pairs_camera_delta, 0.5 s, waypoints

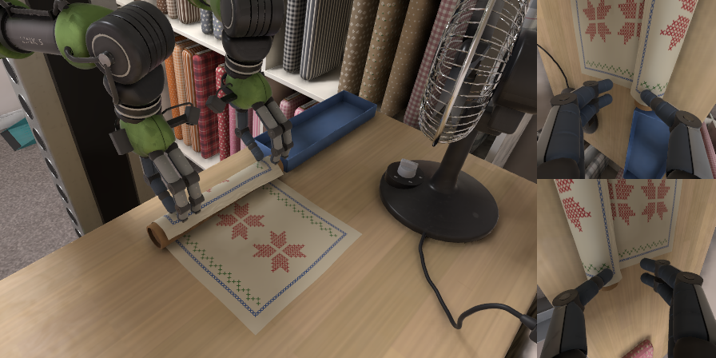R -134 39 565, 31 90 32, 64 6 -76, 37, tips 0 -28 146, 12 27 146, -12 27 147. L -1 -47 673, 31 89 32, -64 -5 76, 38, tips 0 28 145, 12 -27 146, -12 -27 146. Base. Camera 482, 4 -76 -65

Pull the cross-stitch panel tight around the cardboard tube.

R: position x=+2 y=-1 z=-4 rotation rx=-0.3 ry=+0.2 rz=-0.2 grip=+1 thumb thumb_x=+0 thumb_y=+0 thumb_z=+0 index index_x=+0 index_y=+0 index_z=+0 middle middle_x=+0 middle_y=-1 middle_z=+0 | L: position x=+2 y=-1 z=-4 rotation rx=-0.4 ry=+0.0 rz=-0.1 grip=+1 thumb thumb_x=+0 thumb_y=+0 thumb_z=+0 index index_x=+0 index_y=+0 index_z=+0 middle middle_x=+0 middle_y=+0 middle_z=+0 | base forward=+0 left=+1 turn_left=+0.0
